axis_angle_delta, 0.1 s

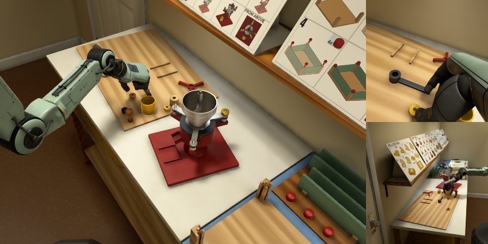R 644 8 76, 18 24 -95, 80 -59 0, 21, tips 19 28 148, 20 84 150, 8 52 90, -13 48 79. Base. Camera -153 -598 885, 63 31 -71, 46 -88 3

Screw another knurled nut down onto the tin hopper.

position: 0.0 1.2 -0.7; rotation: 0.91 -0.22 0.35 0.3; gripper: 2.1; thumb: -0.1 0.0 0.0; index: 0.0 0.0 0.0; middle: 0.0 0.0 0.0; ring: 0.0 0.0 -0.1
base: 0.0 0.0 0.0
